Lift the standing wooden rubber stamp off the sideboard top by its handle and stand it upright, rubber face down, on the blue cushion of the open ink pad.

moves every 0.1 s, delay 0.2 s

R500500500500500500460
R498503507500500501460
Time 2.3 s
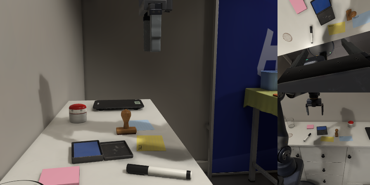C509 R508504407500600500491500600110e585432376

R495508518500500501460
R492514530500500502464
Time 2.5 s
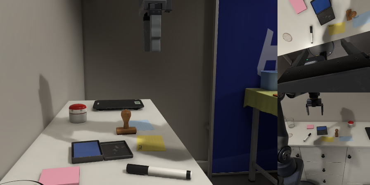C509 R507504408500600500491500600098e585432376

R489519539500500503500
R488522543500500504500
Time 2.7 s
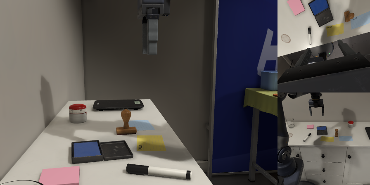C509 R506507414499600500491500600080e582433379

R487523544500500504500
R487525543500500504500
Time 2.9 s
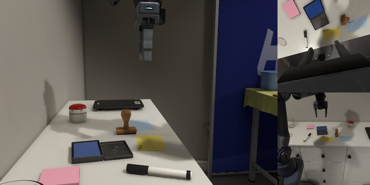C509 R503512424496600500491500600062e578435383

R487527541500500505500
R487529539500500505500
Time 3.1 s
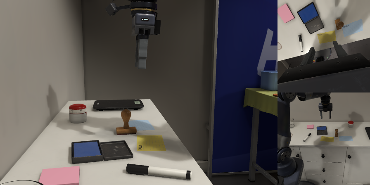C509 R500518433493600499491500600062e573438389

R487532537500500504500
R488534531500500503500
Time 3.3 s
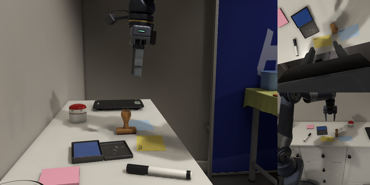C509 R497524442490599499491500600062e569441394

R490534524500501503500
R492529514
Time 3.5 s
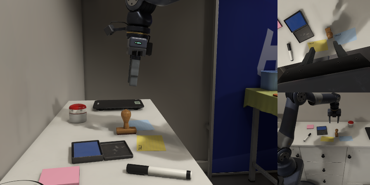C509 R494532449487599498491501600062e564445400

R495521507
R498512502501500501500
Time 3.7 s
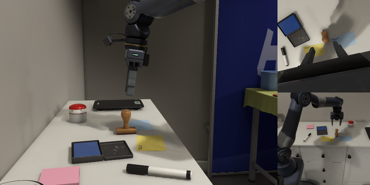C509 R493539453486599498491501600062e562449404

R500504500
R501500499
